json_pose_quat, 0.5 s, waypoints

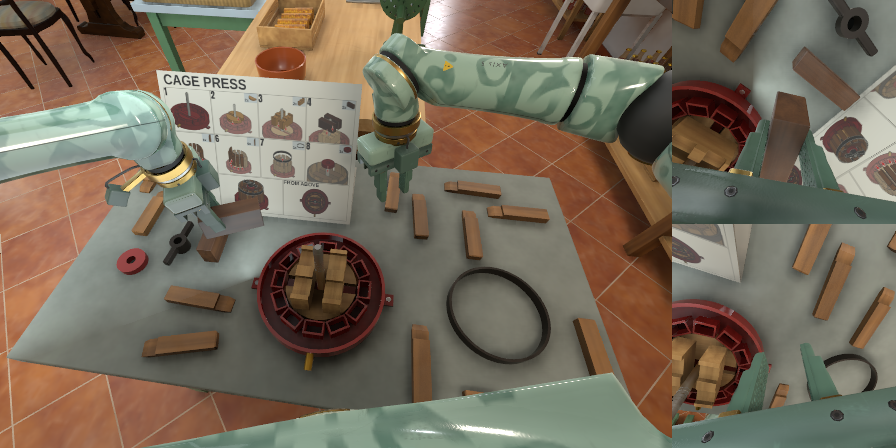R 478 -162 173, -9 -10 -99, 29 -96 7, 36. L 478 161 149, 3 -16 -99, 98 19 0, 31. Base. Camera 122 -10 592, 57 -8 -82, -13 -99 0
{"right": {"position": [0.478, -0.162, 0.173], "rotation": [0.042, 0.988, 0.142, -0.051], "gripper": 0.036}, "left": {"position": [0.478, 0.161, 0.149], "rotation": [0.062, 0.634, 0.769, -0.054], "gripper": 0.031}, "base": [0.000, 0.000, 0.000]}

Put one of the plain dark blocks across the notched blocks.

{"right": {"position": [0.521, -0.254, 0.078], "rotation": [0.004, 0.996, -0.083, -0.042]}, "left": {"position": [0.430, 0.031, 0.149], "rotation": [0.062, 0.765, 0.636, -0.075], "gripper": 0.000}}
